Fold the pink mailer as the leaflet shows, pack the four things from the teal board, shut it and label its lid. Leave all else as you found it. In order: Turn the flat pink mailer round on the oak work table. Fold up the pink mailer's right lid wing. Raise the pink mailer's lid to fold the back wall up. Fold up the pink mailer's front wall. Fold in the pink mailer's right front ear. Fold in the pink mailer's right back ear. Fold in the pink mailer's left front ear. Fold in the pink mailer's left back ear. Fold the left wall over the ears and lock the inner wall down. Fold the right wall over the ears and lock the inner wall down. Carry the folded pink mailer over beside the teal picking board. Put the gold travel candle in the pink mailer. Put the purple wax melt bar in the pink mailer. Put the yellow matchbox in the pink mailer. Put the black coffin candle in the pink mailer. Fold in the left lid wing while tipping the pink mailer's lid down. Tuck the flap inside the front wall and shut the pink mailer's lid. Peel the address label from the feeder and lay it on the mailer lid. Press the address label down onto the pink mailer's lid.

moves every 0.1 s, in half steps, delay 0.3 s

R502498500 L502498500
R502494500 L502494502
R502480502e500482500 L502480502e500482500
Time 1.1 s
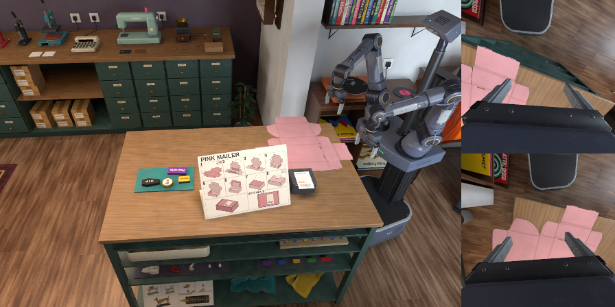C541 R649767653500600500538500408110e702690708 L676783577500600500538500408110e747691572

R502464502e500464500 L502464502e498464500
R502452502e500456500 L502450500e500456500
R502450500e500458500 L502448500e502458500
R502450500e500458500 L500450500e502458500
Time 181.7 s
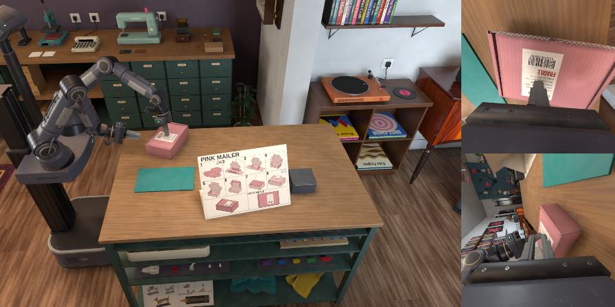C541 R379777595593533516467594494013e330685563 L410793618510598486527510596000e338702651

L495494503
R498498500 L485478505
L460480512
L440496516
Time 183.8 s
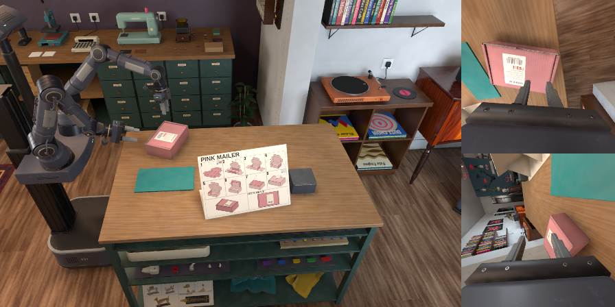C541 R382766583592534517466594494055e315675542 L409768645510598486527511596039e327692666

hold
hold
hold
hold
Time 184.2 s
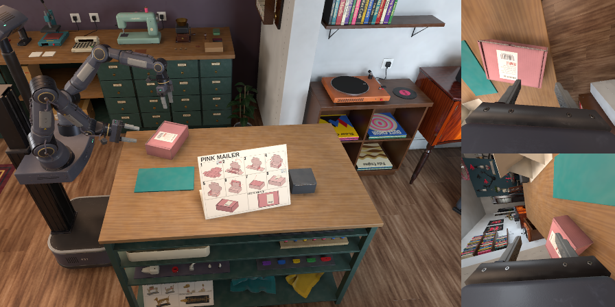C541 R382763581592534517466594494070e312674539 L411764651510598486527511596070e328693668

hold
hold
hold
hold
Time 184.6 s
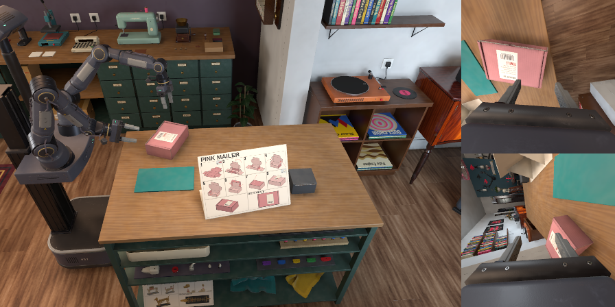C541 R382763581592534517466594494070e312674539 L411764651510598486527511596070e328693668

hold
hold
hold
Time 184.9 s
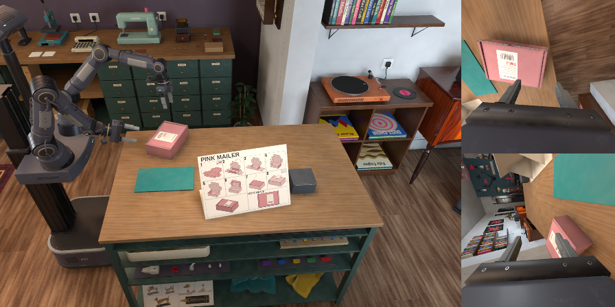C541 R382763581592534517466594494070e312674539 L411764651510598486527511596070e328693668

L498498500
done
